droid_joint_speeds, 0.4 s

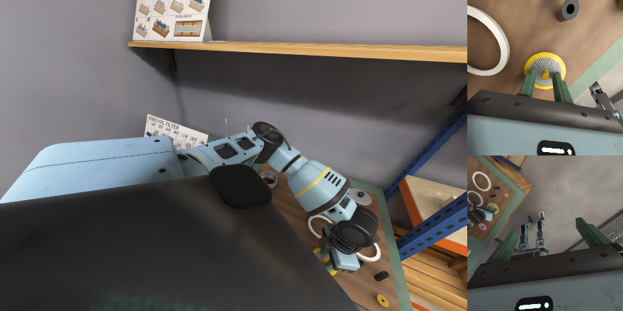R joints 146 43 -101 90 121 -109 49, 431 -259 483, 0 -1 -100, 0 -100 1, 110. L joints 94 29 -107 99 78 -70 39, 433 117 29, -1 -1 -100, -57 -82 1, 31. Torso joints 492. Base. Head 64 38. Camera 85 78 599, 34 71 -62, 90 -44 0

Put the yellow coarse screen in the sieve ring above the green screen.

[0.00, 0.00, 0.00, 0.00, 0.00, 0.00, 0.00, 0.00, 0.00, 0.00, 0.00, 0.00, 0.00, 0.00, 0.00, 0.93, 0.000, 0.000, 0.000, 0.000, 0.00, 0.00]
